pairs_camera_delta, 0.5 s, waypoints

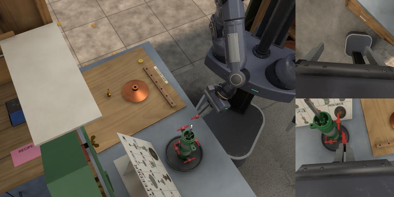R 223 62 1239, -53 63 56, -42 -77 48, 6. L 577 139 1094, 0 52 85, -85 -45 28, 110. Base. Camera 1306, 0 -52 -85

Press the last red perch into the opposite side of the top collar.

R: position x=+34 y=+72 z=-70 rotation rx=-1.7 ry=-2.7 rz=+2.6 grip=-6 | L: position x=+0 y=+0 z=+0 rotation rx=+0.1 ry=+0.0 rz=+0.0 | base forward=+0 left=+0 turn_left=+0.0
